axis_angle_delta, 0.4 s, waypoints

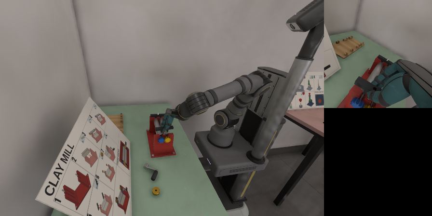R 435 99 148, 36 -1 -93, 0 -100 2, 9, tips 13 27 104, 17 48 106, 4 49 105. Base. Camera 567 614 536, -19 -85 -48, -98 19 5

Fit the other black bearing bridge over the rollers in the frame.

position: -0.1 0.1 -0.5; rotation: -0.57 -0.75 -0.33 1.7; gripper: 0.0; thumb: 0.1 1.6 -0.6; index: -0.1 -1.3 -0.5; middle: 0.0 -0.6 -0.3
base: 0.0 0.0 0.0
